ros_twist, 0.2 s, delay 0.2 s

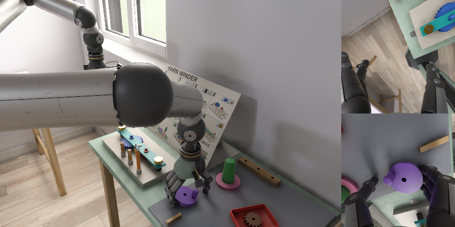R 562 -284 825, 0 0 -100, -97 24 0, 93, tips 0 -55 145, 23 54 147, 0 56 147, -23 54 147. L 477 259 974, 0 1 -100, -43 -90 0, 126, tips 0 76 145, 23 -103 129, 0 -74 147, -23 -102 129. Base. Camera 215 -770 1422, 45 76 -47, 86 -51 -1

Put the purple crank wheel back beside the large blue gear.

right_twist: {linear: {x: -0.032, y: 0.005, z: 0.001}, angular: {x: 0.00, y: 0.00, z: 0.00}}
right_gripper: {position: 0.093}
right_thumb: {thumb_x: 0.000, thumb_y: 0.000, thumb_z: 0.000}
right_index: {index_x: 0.000, index_y: 0.000, index_z: 0.000}
right_middle: {middle_x: 0.000, middle_y: 0.000, middle_z: 0.000}
right_ring: {ring_x: 0.000, ring_y: 0.000, ring_z: 0.000}
left_twist: {linear: {x: 0.000, y: 0.000, z: 0.000}, angular: {x: 0.00, y: 0.00, z: 0.00}}
left_gripper: {position: 0.126}
left_thumb: {thumb_x: 0.000, thumb_y: 0.000, thumb_z: 0.000}
left_index: {index_x: 0.000, index_y: 0.000, index_z: 0.000}
left_middle: {middle_x: 0.000, middle_y: 0.000, middle_z: 0.000}
left_ring: {ring_x: 0.000, ring_y: 0.000, ring_z: 0.000}
cmd_vel: {linear: {x: 0.000, y: 0.000}, angular: {z: 0.00}}
